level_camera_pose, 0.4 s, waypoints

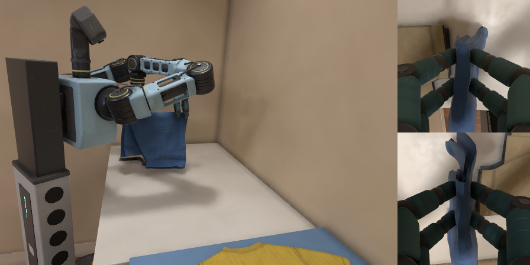R -256 216 1030, -3 100 9, -29 -10 95, 4, tips 19 -12 129, 19 9 128, -19 9 128, -19 -12 129. L -65 214 1085, 8 99 13, 26 10 -96, 7, tips 18 12 129, 19 -11 129, -19 -11 129, -19 10 129. Base. Camera 492, 2 26 97, 100 -7 0
R436554508497600509471490595004t500500500i500500500m500500500r500500500 L484554521508599513526510404007t500500500i500500500m500500500r500500500 B500500500

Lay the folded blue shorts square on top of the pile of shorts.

R434553514496599513471486595000t500516492i500478488m500476487r500526486 L482552527506598517525514404000t500494498i500509496m500508496r500491496
